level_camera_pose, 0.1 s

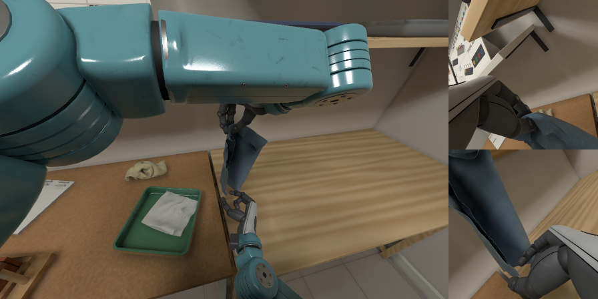R 14 423 289, -65 17 74, 75 0 66, 12, tips 15 28 124, 15 65 125, 6 44 74. L 16 184 320, -25 94 24, 70 35 -63, 0, tips 17 -38 125, 21 -53 126, 5 -48 126. Base. Head -12 38. Camera 552, 0 62 79, 100 0 0
R504606322435517574575500566012t500500500i500500500m500500500 L504546330475594524570535437000t500500500i500500500m500500500 B500500500 E500500

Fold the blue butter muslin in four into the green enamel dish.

R502606325435518574575500566012 Lt502466483i498523489m500512493 E499500
